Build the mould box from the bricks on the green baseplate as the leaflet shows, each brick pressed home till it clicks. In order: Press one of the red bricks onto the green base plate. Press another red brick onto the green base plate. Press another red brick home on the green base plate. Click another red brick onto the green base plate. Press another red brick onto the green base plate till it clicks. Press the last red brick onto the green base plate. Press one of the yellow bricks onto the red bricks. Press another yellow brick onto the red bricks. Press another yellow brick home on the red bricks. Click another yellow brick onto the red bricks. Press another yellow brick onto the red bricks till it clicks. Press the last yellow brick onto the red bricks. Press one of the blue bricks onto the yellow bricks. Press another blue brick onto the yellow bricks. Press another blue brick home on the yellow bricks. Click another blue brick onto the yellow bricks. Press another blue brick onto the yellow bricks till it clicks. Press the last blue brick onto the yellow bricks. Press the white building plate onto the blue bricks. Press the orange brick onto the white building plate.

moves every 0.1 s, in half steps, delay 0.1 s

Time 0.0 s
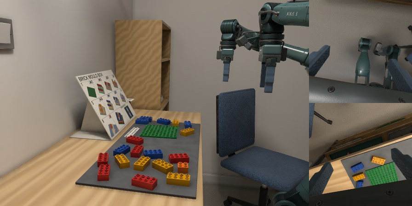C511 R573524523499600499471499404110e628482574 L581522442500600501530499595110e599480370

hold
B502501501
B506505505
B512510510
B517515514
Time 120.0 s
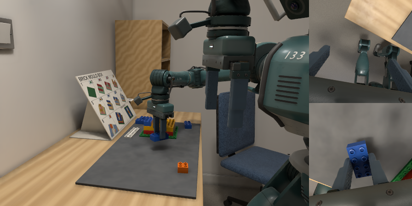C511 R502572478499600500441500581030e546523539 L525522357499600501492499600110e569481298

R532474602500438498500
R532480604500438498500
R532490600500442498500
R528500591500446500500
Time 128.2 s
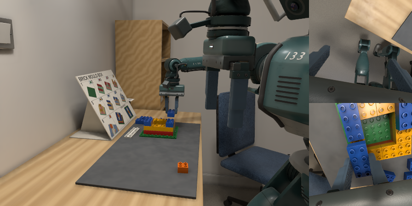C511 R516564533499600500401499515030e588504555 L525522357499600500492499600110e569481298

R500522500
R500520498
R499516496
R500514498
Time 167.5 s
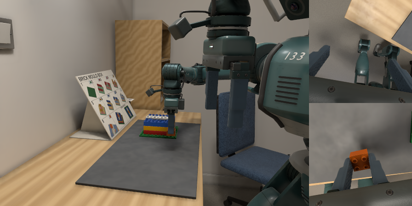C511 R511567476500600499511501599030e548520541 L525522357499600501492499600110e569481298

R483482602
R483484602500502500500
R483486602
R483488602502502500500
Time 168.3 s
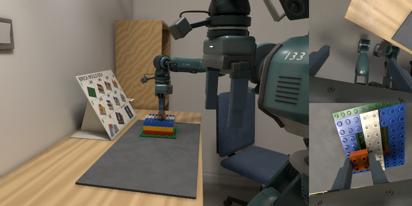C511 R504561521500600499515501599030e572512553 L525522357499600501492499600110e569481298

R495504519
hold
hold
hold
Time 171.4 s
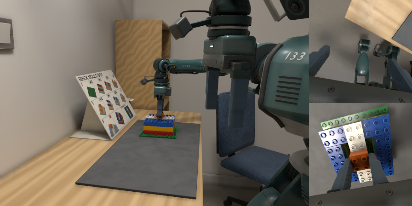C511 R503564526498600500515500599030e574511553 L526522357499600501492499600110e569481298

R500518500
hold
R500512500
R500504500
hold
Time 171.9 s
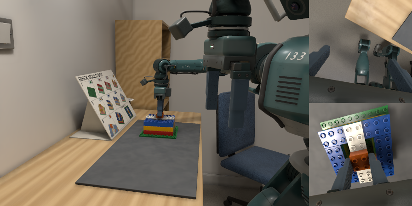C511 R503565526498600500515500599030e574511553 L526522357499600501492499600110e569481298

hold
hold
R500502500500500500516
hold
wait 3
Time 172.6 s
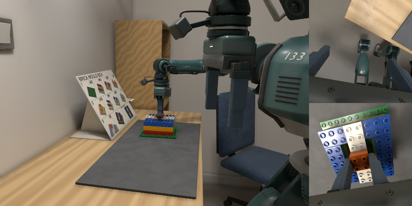C511 R503565526498600500515500599030e574511553 L525522357499600501492499600110e569481298

hold
R500498500
R500488500500500498500
R500472502499500496540
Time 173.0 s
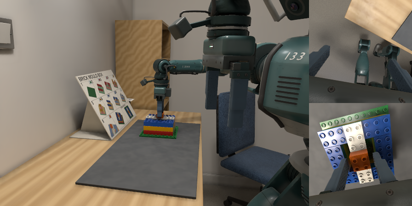C511 R503565526498600500515500599046e574511553 L525522357499600500492499600110e569481298

R503448508500500498540
R509430519500500500540
R524432543500500500540
R536446565500500498537
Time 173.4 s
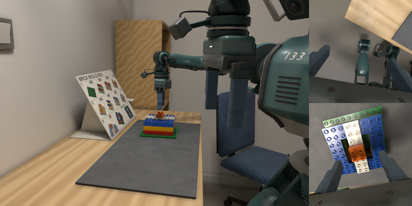C511 R504552530499600500515500599078e576509554 L525522357499600501492499600110e569481298

R542458578
R544468580
R544476578e552488505
R541482572e545496502
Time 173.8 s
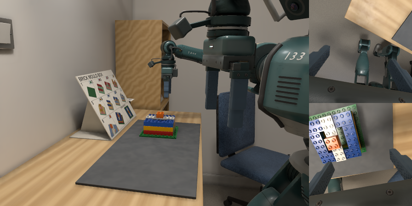C511 R513544545500600500515500599109e585506555 L525522357499600501492499600110e569481298

R530490554
R518496535
R509498517
hold
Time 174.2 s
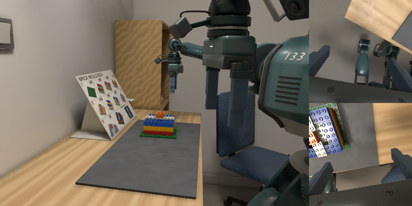C511 R519541557500600500515500599110e592505555 L526522357499600501492499600110e569481298

hold
hold
hold
hold
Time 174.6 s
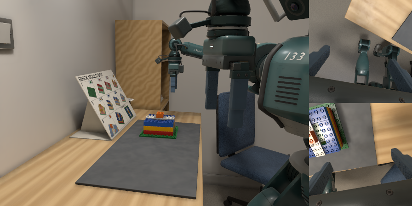C511 R520541558500600500515500599110e592505555 L525522357499600501492499600110e569481298

hold
hold
hold
hold
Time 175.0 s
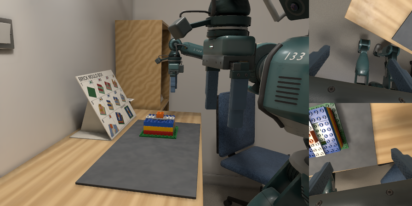C511 R520541558500600500515500599110e592505555 L525522357499600500492499600110e569481298

done
